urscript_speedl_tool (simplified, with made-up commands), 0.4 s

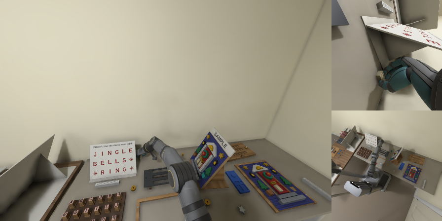R -178 625 618, -6 88 48, -99 0 -13, 13, tips 13 27 104, 20 54 105, 5 51 105. Base. Camera 643, 0 39 92, 100 0 0

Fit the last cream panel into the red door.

speedl(in_tool([0.026, -0.001, -0.016, -0.23, 0.00, -0.42]), a=5)
rq_move(255)
set_thumb([0.000, 0.011, -0.004])
set_index([-0.002, -0.003, -0.003])
set_middle([0.000, -0.004, -0.003])
set_base([0.000, 0.000, 0.000])
